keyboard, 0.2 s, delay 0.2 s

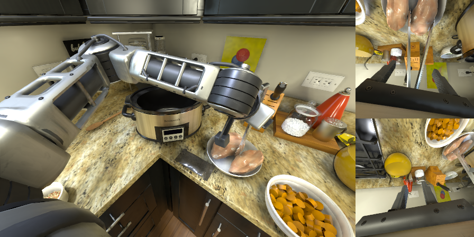R 464 152 64, 15 71 69, -98 0 21, 36. L 199 213 301, 55 59 59, -63 -18 76, 94. Base. Head 28 38. Camera 436, 0 62 79, 100 0 0

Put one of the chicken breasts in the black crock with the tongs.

L> d5 f15 w6 k1
